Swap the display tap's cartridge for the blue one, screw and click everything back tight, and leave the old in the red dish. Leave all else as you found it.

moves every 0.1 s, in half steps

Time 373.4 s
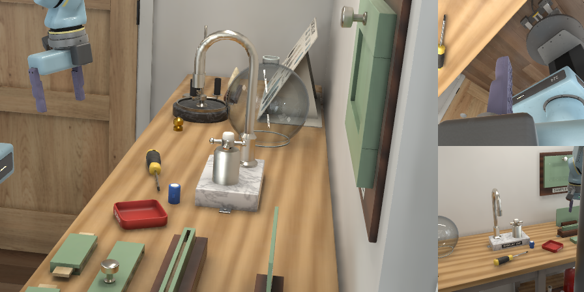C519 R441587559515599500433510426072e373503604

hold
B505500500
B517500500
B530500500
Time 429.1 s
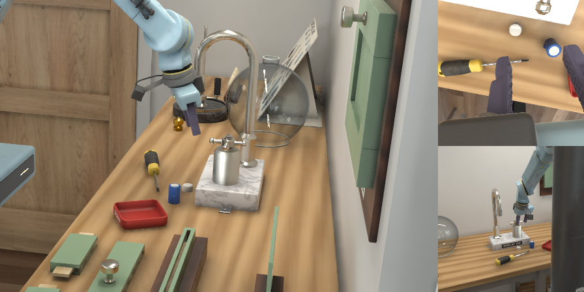C519 R494609601527596512531503405046e412514600

R549484450505436485500
R542484456503444482500
R527490473502464486500
R510496488
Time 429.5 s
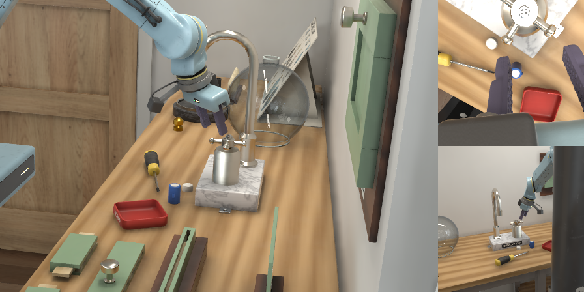C519 R502606593531592524561500421046e414519584

R501500502500498500500
hold
hold
R521516515
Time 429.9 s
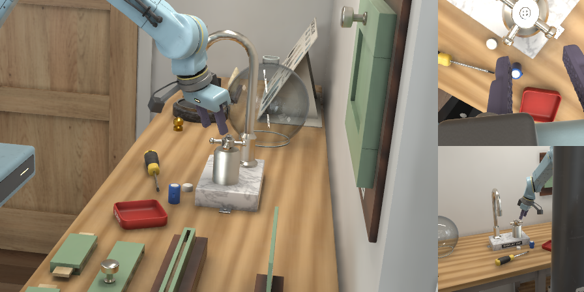C519 R502606593531592523561500421046e415519584

R542530527
R542540527
R526538516
R513526504
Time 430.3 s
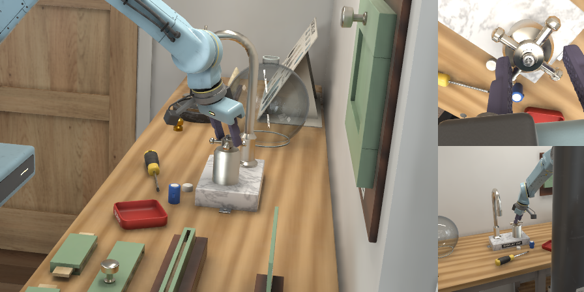C519 R509614598530592523562500421046e423525585

R507514498
R501504496
hold
R501502498
R501502498500500500474
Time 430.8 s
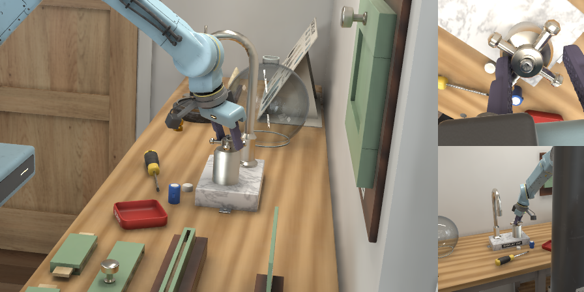C519 R510615598530592524561500421046e424526585

hold
hold
hold
hold
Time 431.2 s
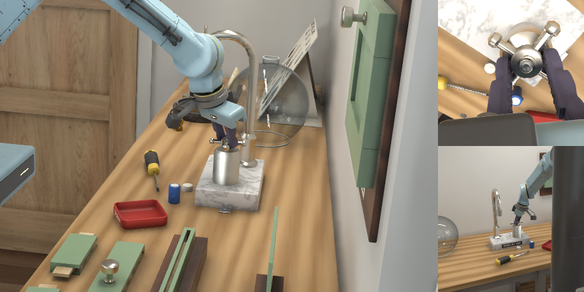C519 R510615598531592524562500421029e424526585

hold
hold
hold
R500480500
R498460499
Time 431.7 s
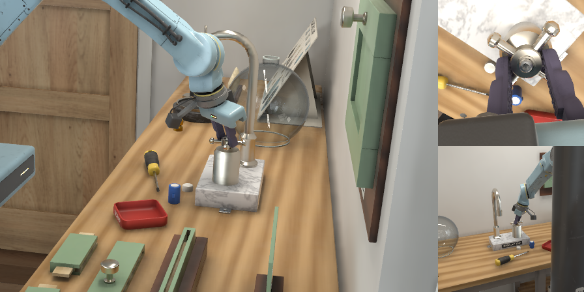C519 R510614598530592524561500421028e424526585

R486458498500502500500
R472476496500504500500
R443512493500508500500
R416546489500512500500
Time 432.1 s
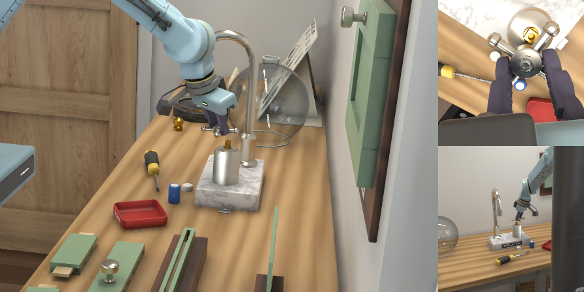C519 R503610597531592522559500419028e417520586

R402562487500516500500
R397566488499516502500
R395568489499516502500
R397568488500516500500
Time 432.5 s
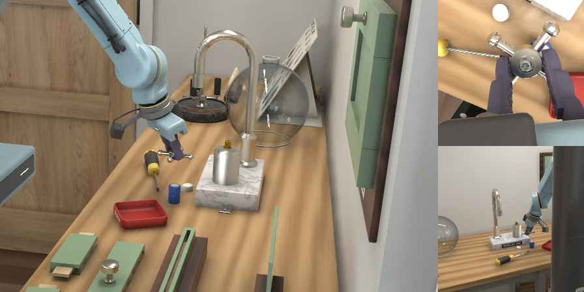C519 R481624594533592518548500412028e409516583

R403566488500516500500
R414564489500514500500
R443562493500508500500
R471558498
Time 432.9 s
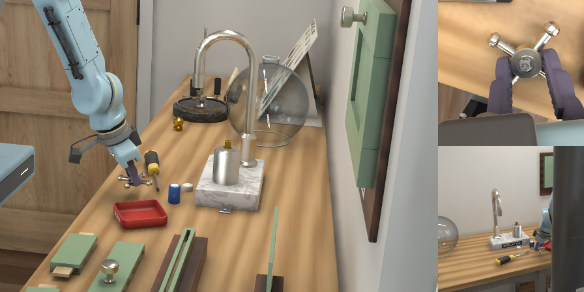C519 R463639592536592515539500408028e409519574

R492542500
R498526499500502500511
hold
R500504500500500500500
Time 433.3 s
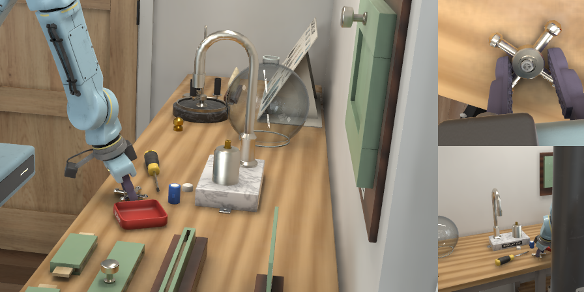C519 R462645592536592515538500408038e413523571

hold
hold
hold
R501470502
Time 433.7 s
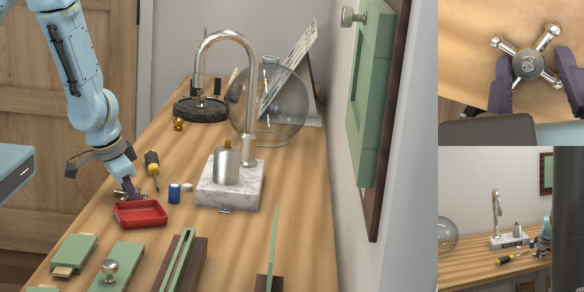C519 R462645592535592515539500408039e413523571

R502440507500502500533
R514432517499512502500
R530436524499524502500
R541440531499528502500
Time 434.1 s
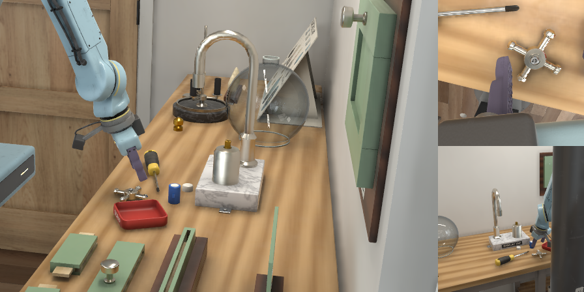C519 R465632595536593511530500405063e406514584

R552448528499528502500e497478587
R565456526500528500500e508492571
R571462519500526500500e517500562
R588460520500528500500e530510561
